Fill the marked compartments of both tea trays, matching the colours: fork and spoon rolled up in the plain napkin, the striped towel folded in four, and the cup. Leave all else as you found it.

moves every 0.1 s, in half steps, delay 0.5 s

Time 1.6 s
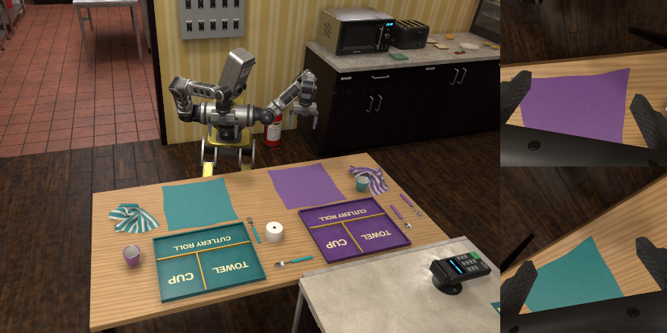C536 R477748645500600500600500496110e422707690 L575749675500600500600500497110e586713744

hold
R500494500 L500494500
R500482500e500482500 L500482500e500482500
R500464500e500464500 L500464500e500464500
R500452500e500456500 L500452500e500454500
R500450500e503456501 L500450500e499454498
R500452500e503456501 L500452500e497456499
R500456500e500458500 L500458500e500458500
R500466500e497460499 L500466500e503460501
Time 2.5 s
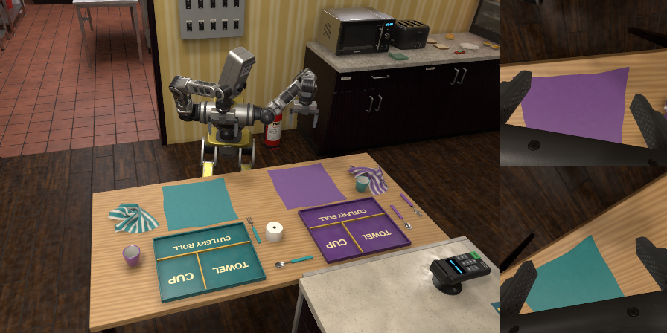C536 R477743645500600500600500496110e422703690 L575745675500600500600500497110e586709744

R500480500e495466498 L500480500e504470503
hold
hold
hold
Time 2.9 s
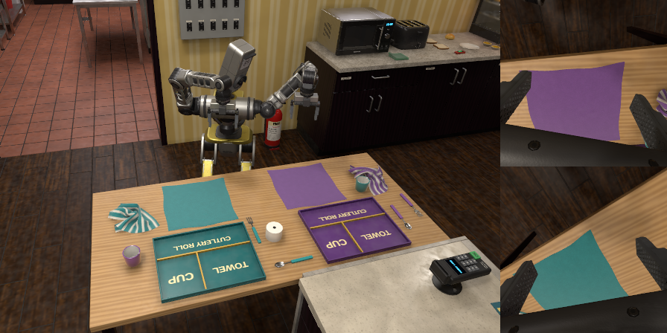C536 R477733645500600500600500496110e423694690 L575734675500600500600500497110e585699744

hold
hold
B500500502
B500500506
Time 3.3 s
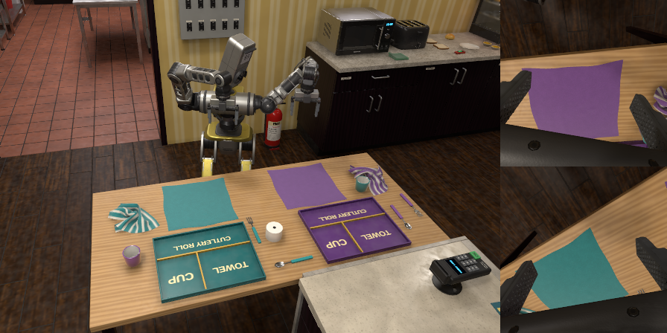C536 R477730645500600500600500496110e422689690 L575732675500600500600500497110e586696744

B500500513
B500500521
B500500528
B500500535
R502500499 L501500502 B500500542
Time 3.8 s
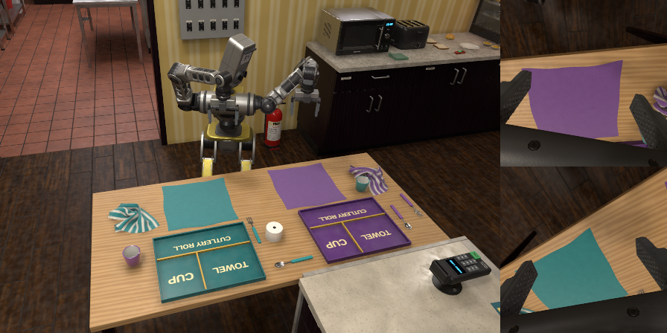C536 R478730645500600500600500497110e422689689 L576732676500600500600500497110e586696745

B500500548
B500500553
B500500558
B500500564
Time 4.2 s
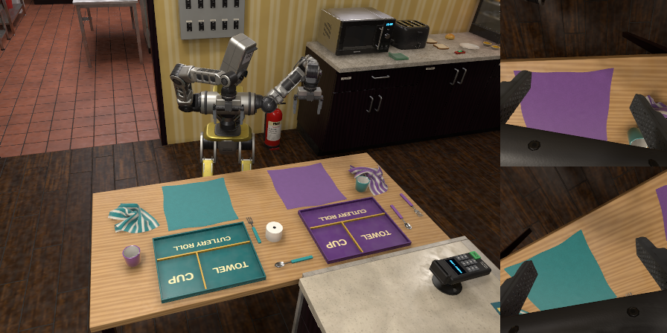C536 R488730646500600500600500507110e427689685 L582732686500600500600500507110e585696754

R501500502 B500500568
L501500502 B500500572
B500500576
B500500579
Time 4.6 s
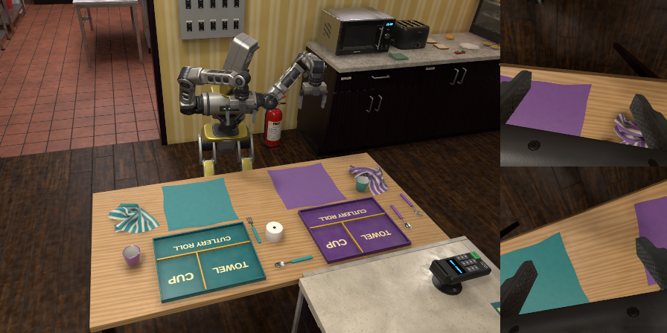C536 R502730648500600500598500521110e438689677 L590732701500600500598500521110e583696771

B500500581
B500500582
B500500583
B500500584
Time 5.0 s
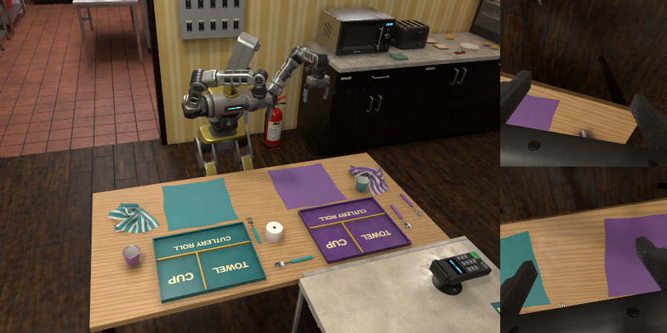C536 R523730655500600500591500542110e454689670 L597732726500600500591500542110e575696793

B500500584
B500500583
B500500581
B500500579
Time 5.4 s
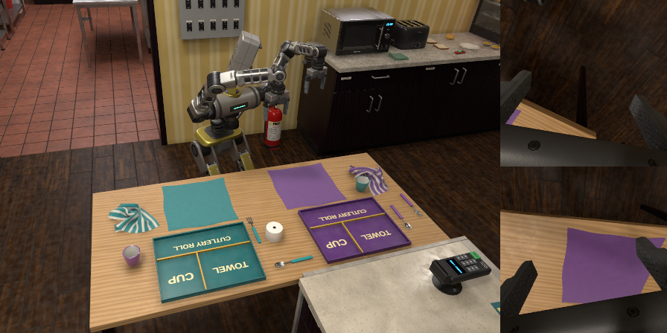C536 R544730669500600500578500563110e473689666 L598732756500600500578500563110e561696815

B500500577
B500500573
B500500569
B500500565
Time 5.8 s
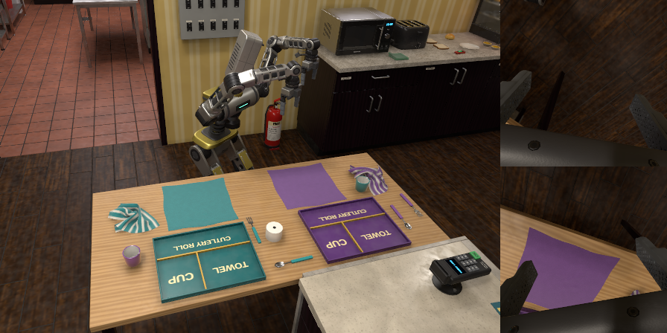C536 R561730688500600500559500580110e494689667 L592732786500600500559500580110e541696833

B500500561
B500500555
B500500549
B500500543
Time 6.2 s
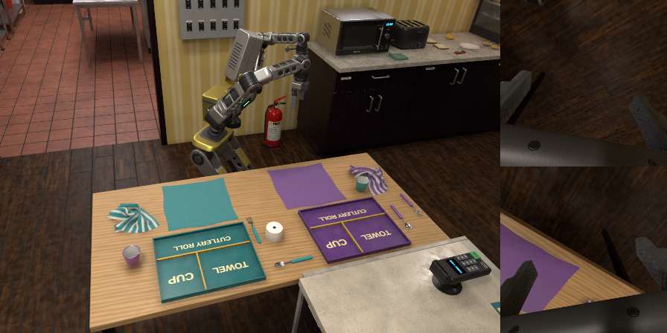C536 R573730710500600500538500593110e511689672 L579732812500600500538500593110e520696845

L502498499 B500500537
B500500530
R501500497 B500500523
B500500516
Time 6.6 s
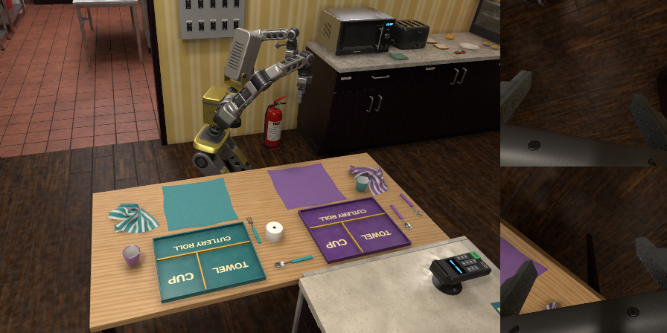C536 R577730724500600500524500597110e523689679 L568732826500600500524500597110e502696850

L501500497 B500500509
B503500503
B512500500
R502500499 B526500499
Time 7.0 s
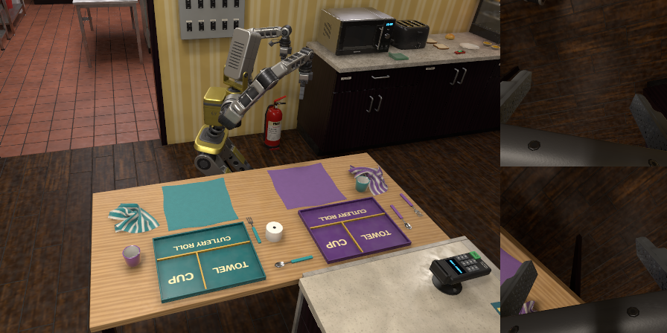C536 R579730733500600500514500599110e529689683 L560732834500600500514500599110e493696852

B539500500
B550500500
L503502501 B557500501
B560500501
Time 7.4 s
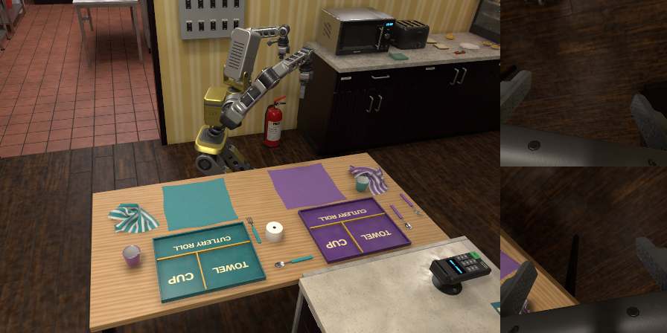C536 R581730735500600500513500599110e532689684 L560732835501600500513500599110e493696852

B559500500
B554500500
B545500500
B534500500
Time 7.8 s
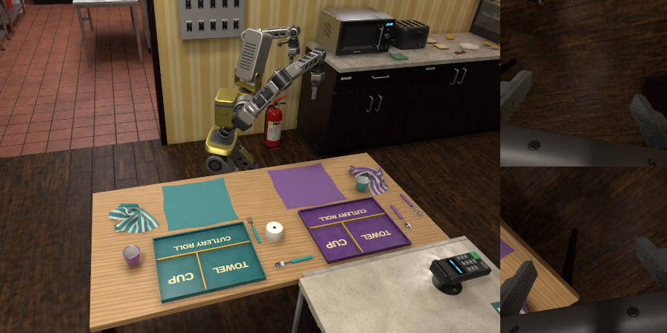C536 R605730731500600500513500599110e552689681 L584732832500600500513500599110e513696849

B520500500
B507500500
B501500495
B502500486
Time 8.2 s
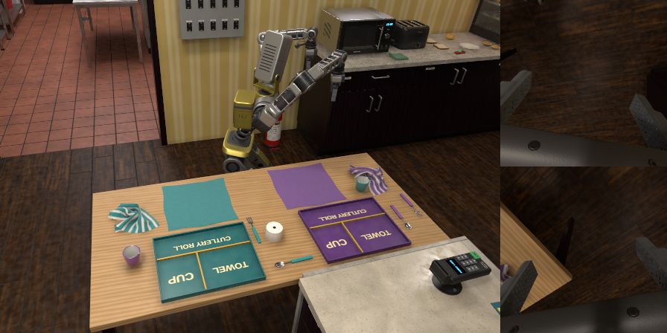C536 R627730728500600500513500599110e576689678 L607732829500600500513500599110e537696846

B506500477
B509500468
R501500497 L502500499 B510500460
B512499453
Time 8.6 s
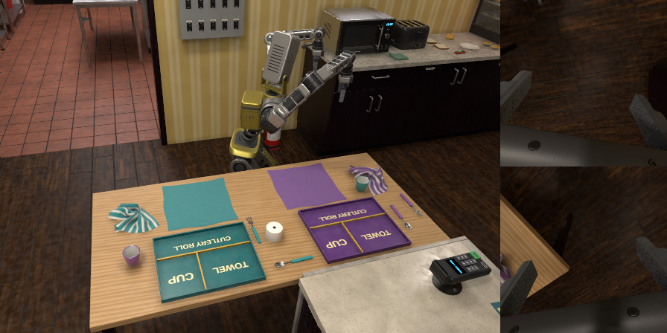C536 R630730727500600500514500599110e581689677 L610732828500600500514500599110e542696845

R499500498 B514499446
L501500497 B516499439
B517499433
B518499429
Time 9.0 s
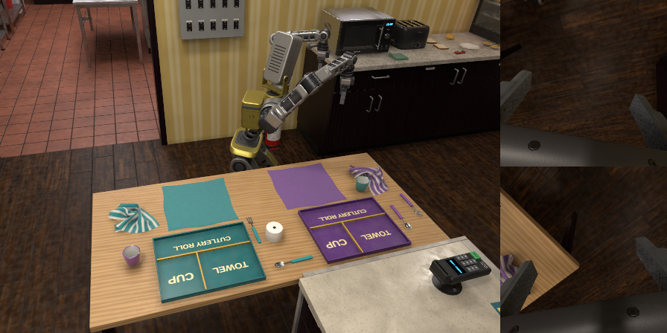C536 R632730718500600500522500597110e578689672 L621732820500600500522500597110e555696843

B518499425
L502500499 B519499422
R499500498 B520498420
B521498419
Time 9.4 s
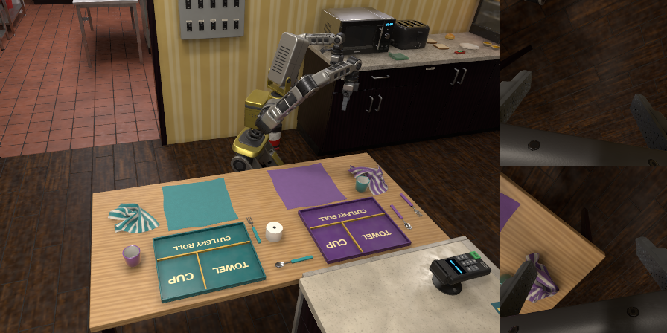C536 R632730695500600500542500591110e571689663 L643732797500600500542500591110e580696835

B520499418
B520499419
B520498421
B519498423
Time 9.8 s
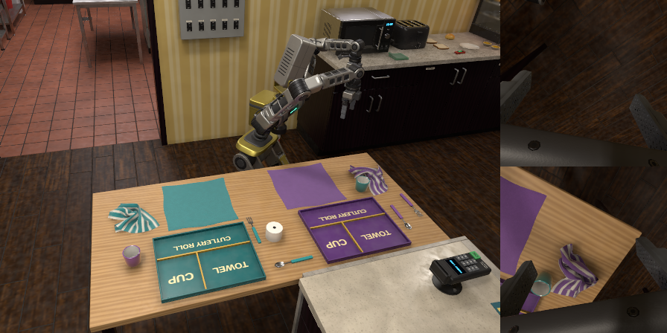C536 R628730673500600500560500580110e560689653 L660732771500600500560500580110e609695819

B518499427
B517499432
R501500502 B515499437
B514499443
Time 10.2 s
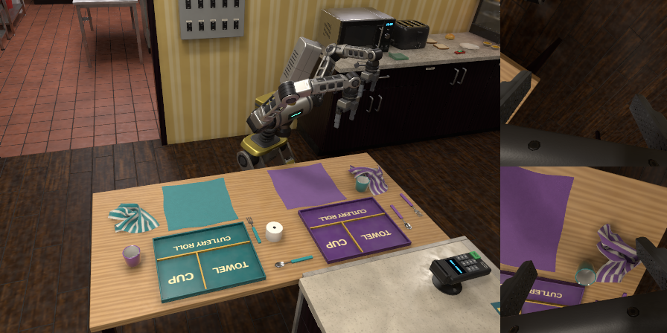C536 R616730646500600500580500561110e547689646 L673732731500600500579500561110e635695794

L499500503 B512500450
B511500458
R501500502 B509500465
B507500473
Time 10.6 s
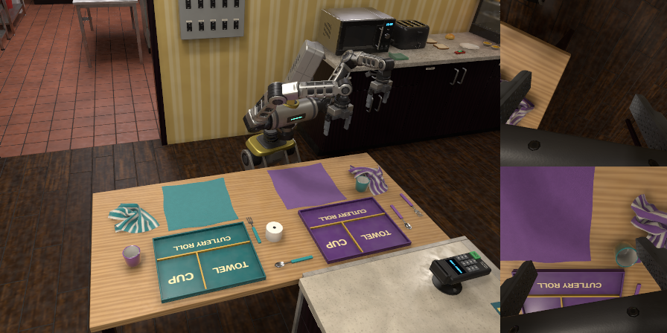C536 R604730631500600500589500545110e534689643 L676732704500600500589500545110e651695770

B504500482
R504500503 L500500504 B502500491
hold
R500500500
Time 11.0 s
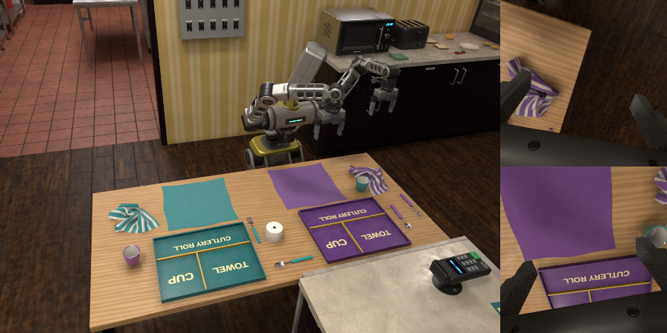C536 R593730620500600500595500532110e526689642 L674732682500600500595500532110e659696752

hold
hold
hold
hold
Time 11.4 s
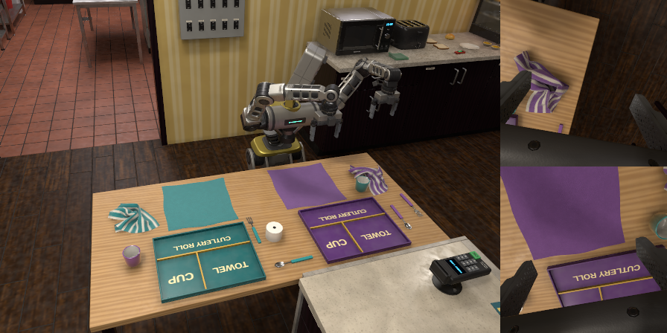C536 R591730619500600500596500530110e524689642 L674732679500600500595500530110e661696748

hold
L507500501498498501500
L517502502495496503500
L527504503490494503500
L537508505487492505500
L546512504483490507500e531544519
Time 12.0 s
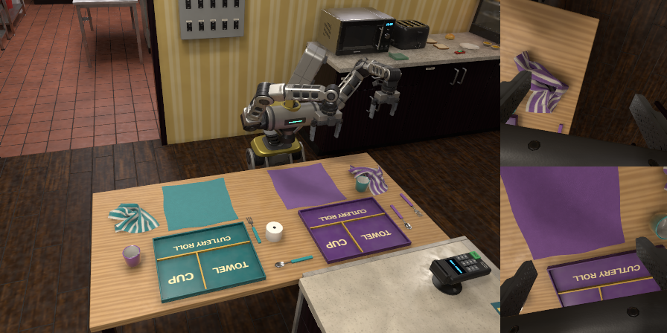C536 R591730619500600500595500530110e524689642 L674732679500600500595500530110e661696748

L553518505482490508500e538556518
L561526502481488511500e538562515
L564534496481486511500e540566510
L566544491482488513500e543574503
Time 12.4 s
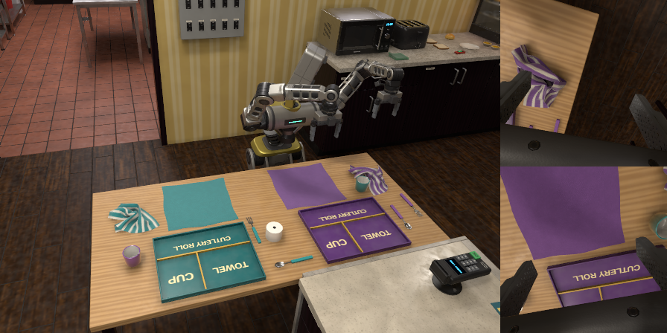C536 R591730619500600500595500530110e524689642 L679733680498600493594505534110e663700751

L564552483482488513500e544580496
L562562472483490514500e544584484
L554568458485492513500e543588471
L546574442487494514500e540582457
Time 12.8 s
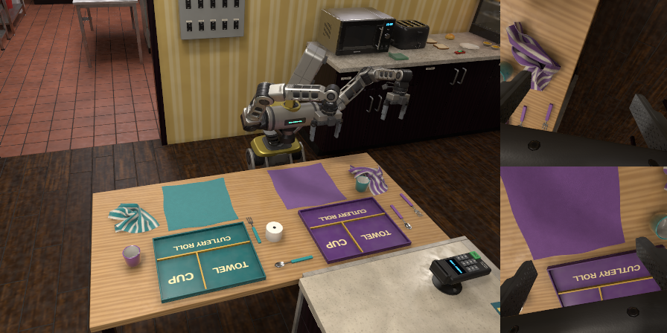C536 R591730619500600500595500530110e524690642 L694739680490597476589519541110e672713754

L535574428491498512500e537578443
L523572414493502508500e532572427
L509564401496504505500e526562416
Re499498498 L498556394498506501500e520548409
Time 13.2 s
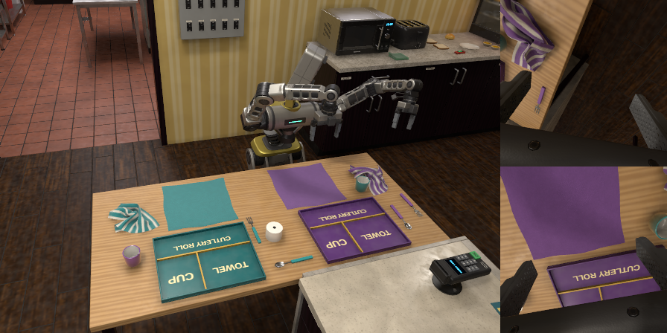C536 R591730619500600500595500530110e524689642 L705751675483592464584533544110e682732751

L487544386500508496500e512532404
L476530383501510490500e506516400
L469518387502512487500e500502397
L466502391503512485500e492490399
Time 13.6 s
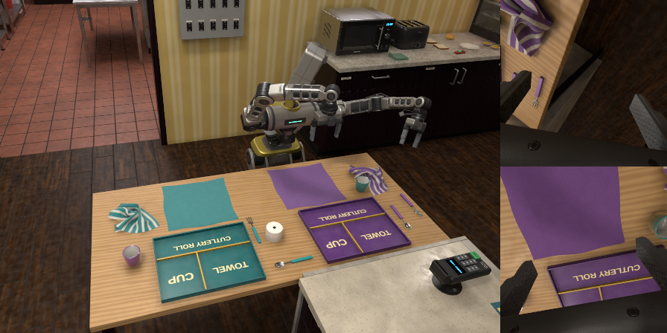C536 R591730619500600500595500530110e524689642 L711767656476588460581541541110e689747735

L463492397503512480500e486482405
Re502500499 L463482409503510477500e480476415
L467474420505508476500e474468425
L471470436505506476500e475460436
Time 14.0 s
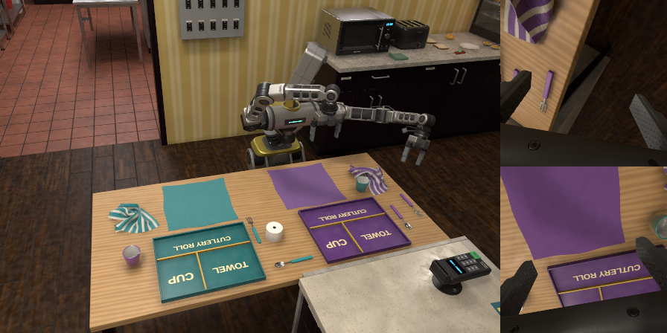C536 R591730619500600500595500530110e524690642 L706774632477590463586537535110e690752713

L477470451506504478500e475462447
L483470466507502480500e477466458
L489472476506500483500e480470468
L494478485506498485500e485474481
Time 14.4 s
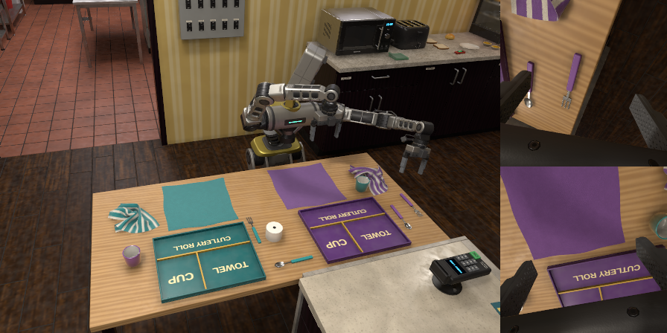C536 R591730619500600500595500530110e524690642 L698770609490594468594519528110e686746693

L498484492506498490500
L498490497
L499496498501500497500
hold
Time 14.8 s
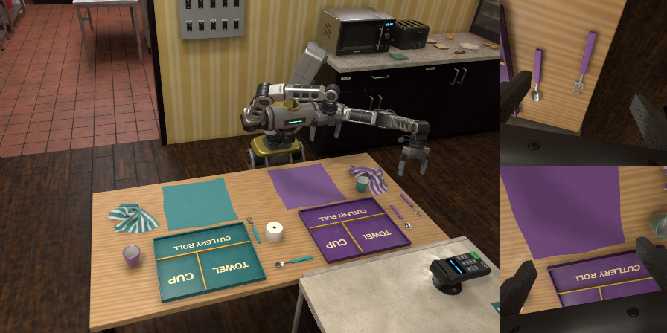C536 R591730619500600500595500530110e524690642 L694765603502596473596506528110e681739684

hold
R492504498500504500500 L500506500
R482510492500510500492 L501514497500500500486
R467518486500516500500 L502524495
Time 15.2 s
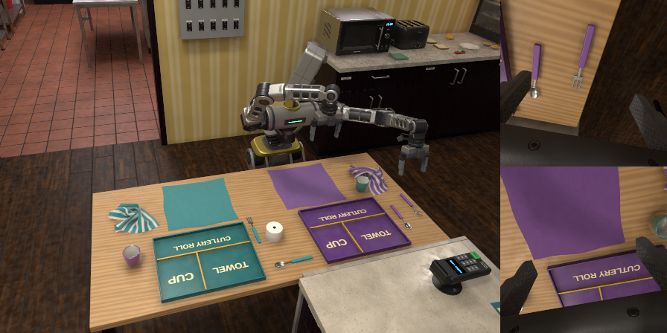C536 R591730619500600500596500530110e524689642 L694762602507597475596500529110e679736681

R453526481500522500488 L502532492498500501479
R443530479500526500500e446496498 L504538491
R439530477500530500494e445498501 L503540489500500500488
R439532477500530500500e446502498 L503542489
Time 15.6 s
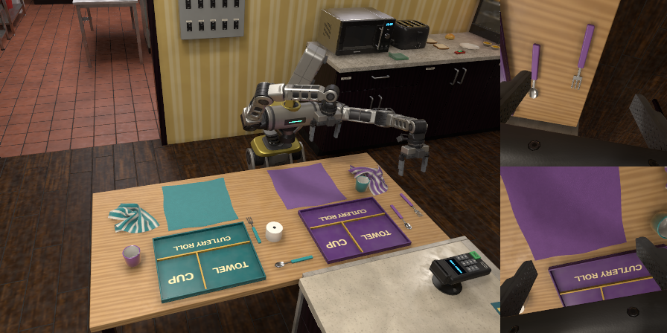C536 R588732618500600500597500525102e522689642 L694764601508597475596500529096e680737681

R438532475500530500493e447504500 L501542490500500500488
R439532477500530500500e447508495 L502542492
R439532477500530500494e444520486 L504542491500500500488
R440534474500528500500e445526483 L503542489
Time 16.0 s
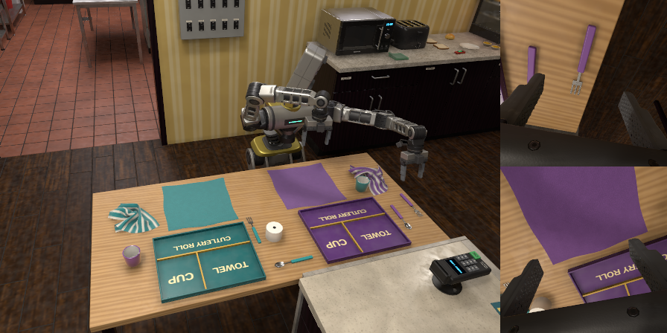C536 R577737614500600500600500507090e511689641 L695771600507597475596500529071e680740681

R440534474501528502494e445530483 L503542489500500500491
R439532477501530502500e448526488 L504538491
R439532477500530500493e449526494 L504536491
R439532477500530500500e449532494 L503532494
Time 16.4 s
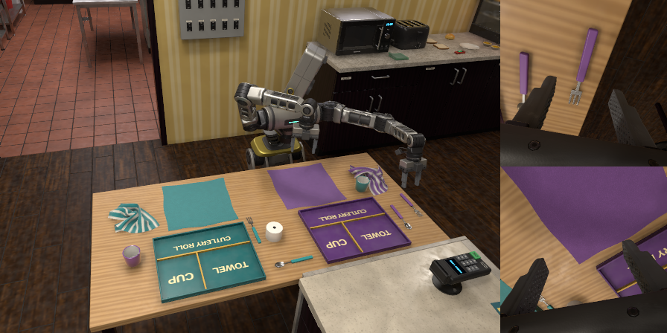C536 R562746608501600500598499482077e499691639 L696782597507597475596500529047e680744680

R439532477500530500494e449538492 L502528495
R439532477500530500500e451534495 L501524493
R439532477500528500500e455536498 L501522493
R443530477500526500500e457540497 L502520495
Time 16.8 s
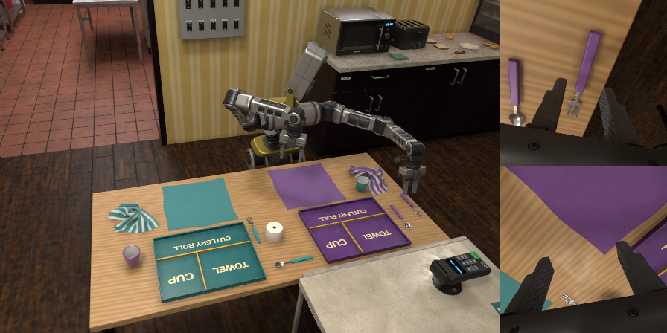C536 R551752603500600500593500463064e487697637 L696789595507597475596500529038e679747679

R450528480499526503492 L503518496
R462522485499520503500 L503514496
R475514491500512500500e482518501 L501510497
R488506495e490514499
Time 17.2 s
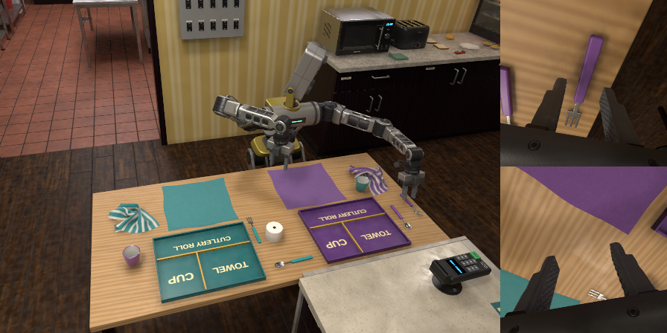C536 R537759598501600500582500443058e476705636 L696795594507597475596500529038e678750678

L500500500
hold
hold
L500500500500500500495
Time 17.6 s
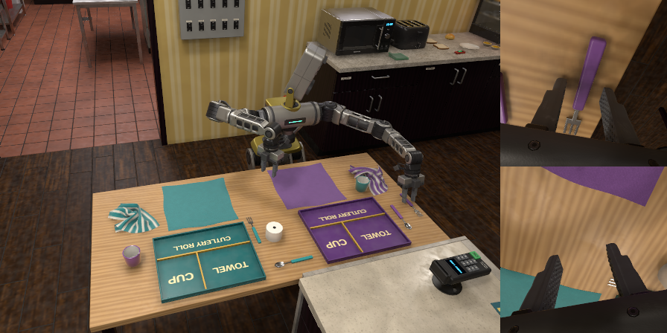C536 R529764594500600500573500432050e470711636 L697798593507597475596500529038e678751677

hold
L500500500500500500495
hold
L500500500500500500495
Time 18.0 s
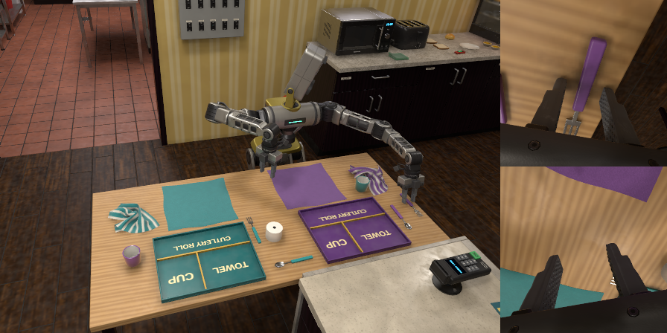C536 R529764594500600500573500431050e469712636 L697798593507597475596500529038e678751677

hold
L500500500500500500495
hold
L500500500500500500495
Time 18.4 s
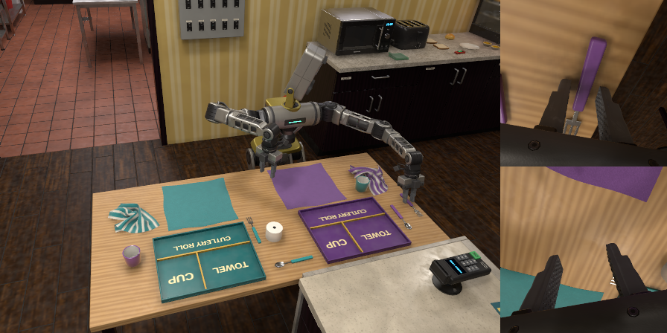C536 R529764594500600500573500432050e469712636 L697798593507597475596500529024e678751677

hold
L500500500500500500495
hold
hold
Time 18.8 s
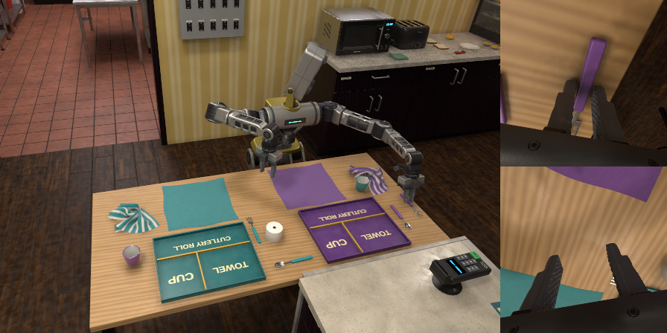C536 R529764594500600500573500432050e469712636 L697798593507597475596500529014e678751677

hold
L500492500
L499482503
L498466505
L499454507
L498446505
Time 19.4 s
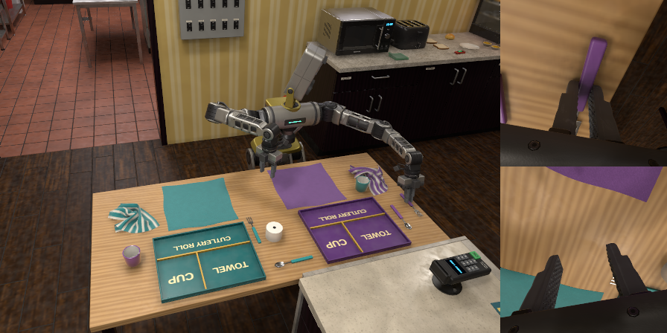C536 R529764594500600500573500432050e469712636 L697798593507597475596500529013e678751677

L497446506e501468502
L488450507501504502500e501472506
L475460509501510502500
L456474507500520500500
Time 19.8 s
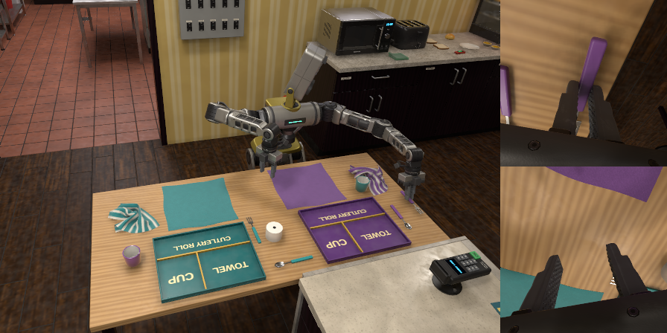C536 R529764594500600500573500432050e469712636 L697791594508597475596500529013e678748678

L439484506500526500500
L429492508500530500500
L424496508500534500500
L423496509500536500500
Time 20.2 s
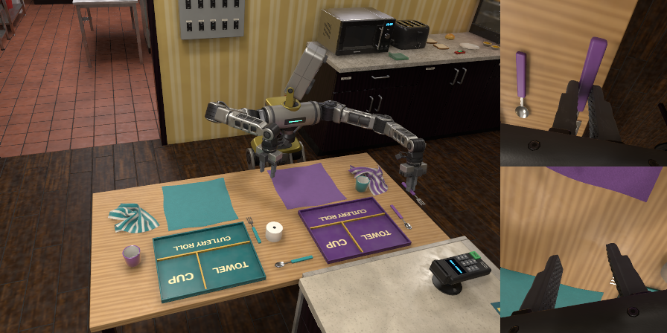C536 R529764594500600500573500432050e469711635 L693780596506597475597501524013e679743679

L423496509501534502500
L423496509501534502500
L423494509501534502500e496496497
L424494508500534500500
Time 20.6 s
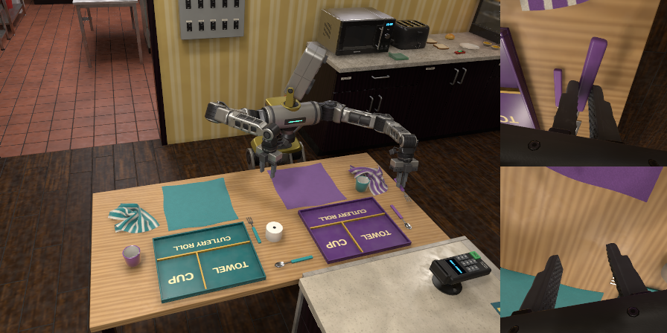C536 R529764594500600500573500432050e469711635 L679778597501596474600500503013e680744681

L424494508500534500500
R500498500 L423494509500534500500
L424498511501534502500
L425496510501534502500
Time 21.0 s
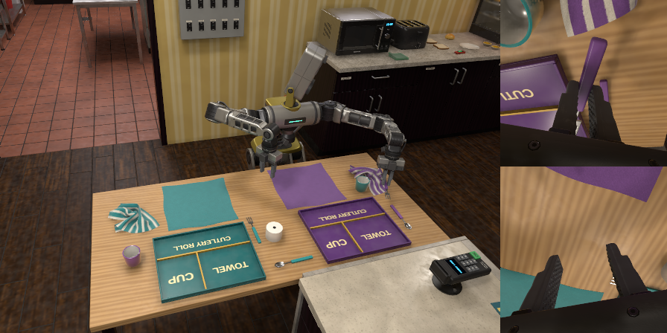C536 R528764594500600500573500431050e469712636 L660777599493597475597500474013e680744681

L425496510500534500500
L423496509500534500500
L423496509500534500500e479492475
L422504512500534500500
